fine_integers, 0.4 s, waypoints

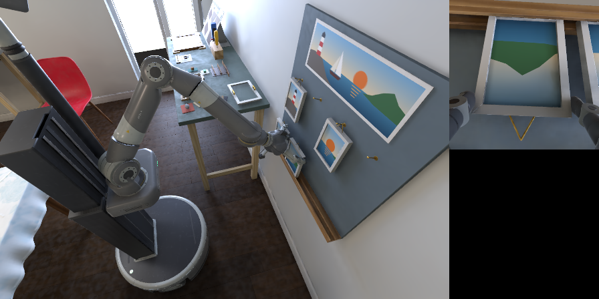R 803 -51 895, 81 -3 -59, 4 100 0, 119, tips 0 -74 175, 30 124 157, 0 68 179, -30 124 157. Base. Camera 365 -574 1631, 13 64 -76, 96 -27 -6
80267,-5114,89486,402,22001,-183,11907,0,-7431,17498,3034,12422,15706,0,6806,17885,-3034,12422,15706,0,0,0

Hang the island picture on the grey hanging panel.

76230,-6152,95269,399,22374,-175,10414,0,-5794,17667,3034,12427,15677,0,4755,18016,-3034,12428,15676,-5,0,2
